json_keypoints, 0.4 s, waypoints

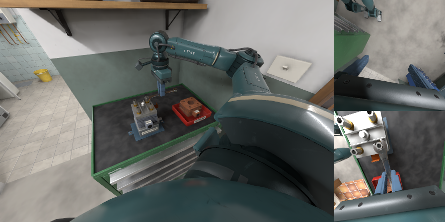R 426 -370 171, 0 0 -100, 94 -33 0, 12. L 355 414 274, 0 0 -100, 0 100 0, 110. Base. Head -46 42. Camera 92 -62 460, 52 -53 -67, -72 -70 0
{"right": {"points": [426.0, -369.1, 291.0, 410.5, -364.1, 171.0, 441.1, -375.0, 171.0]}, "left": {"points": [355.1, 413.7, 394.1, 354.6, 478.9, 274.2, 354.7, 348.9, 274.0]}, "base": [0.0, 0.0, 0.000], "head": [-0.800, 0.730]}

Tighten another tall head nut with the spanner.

{"right": {"points": [401.4, -355.4, 291.8, 388.5, -346.4, 172.4, 404.8, -358.2, 171.5]}, "left": {"points": [354.7, 413.1, 394.2, 354.6, 478.1, 274.2, 354.6, 348.1, 274.2]}, "base": [0.3, 0.4, 0.001], "head": [-0.798, 0.730]}
